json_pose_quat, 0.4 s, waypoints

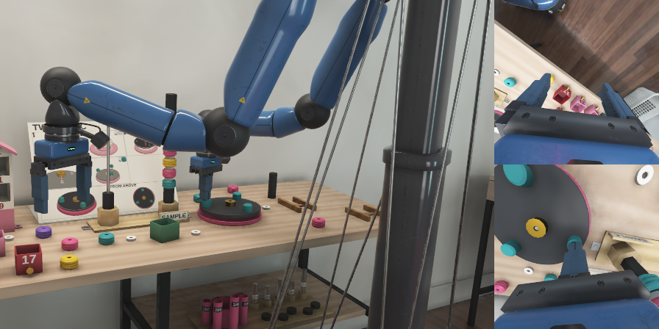R 525 -153 828, 0 -1 -100, 14 99 -1, 0. L 447 454 958, 0 0 -100, 0 100 0, 94. Base. Camera -376 1167 1273, 49 -85 -21, -86 -51 6
{"right": {"position": [0.525, -0.153, 0.828], "rotation": [0.001, 0.069, 0.998, -0.003], "gripper": 0.000}, "left": {"position": [0.447, 0.454, 0.958], "rotation": [0.001, 0.000, 1.000, 0.000], "gripper": 0.094}, "base": [0.000, 0.000, 0.000]}

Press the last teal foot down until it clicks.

{"right": {"position": [0.524, -0.153, 0.827], "rotation": [-0.002, 0.070, 0.998, 0.001], "gripper": 0.005}, "left": {"position": [0.449, 0.454, 0.958], "rotation": [0.000, 0.000, 1.000, 0.000]}, "base": [0.000, 0.000, 0.001]}
